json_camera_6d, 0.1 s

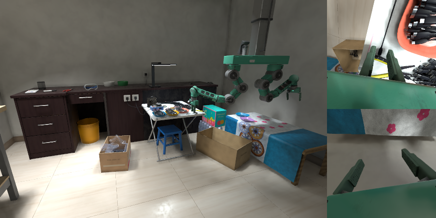R 1501 -113 1844, 25 91 32, -55 -14 82, 104. L 333 33 1793, 0 96 28, -43 -25 87, 29. Base. Camera 1116, 0 -96 -28
{"right": {"position": [1.501, -0.113, 1.844], "rotation": [-0.795, 0.385, -0.469, -0.553, -0.139, 0.822], "gripper": 0.104}, "left": {"position": [0.333, 0.033, 1.793], "rotation": [-0.901, 0.117, -0.417, -0.433, -0.249, 0.866], "gripper": 0.029}, "base": [0.000, 0.000, 0.000]}

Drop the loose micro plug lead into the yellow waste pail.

{"right": {"position": [1.501, -0.113, 1.844], "rotation": [-0.795, 0.385, -0.469, -0.553, -0.140, 0.821], "gripper": 0.104}, "left": {"position": [0.334, 0.046, 1.796], "rotation": [-0.901, 0.120, -0.417, -0.434, -0.256, 0.864], "gripper": 0.029}, "base": [0.000, 0.000, 0.000]}
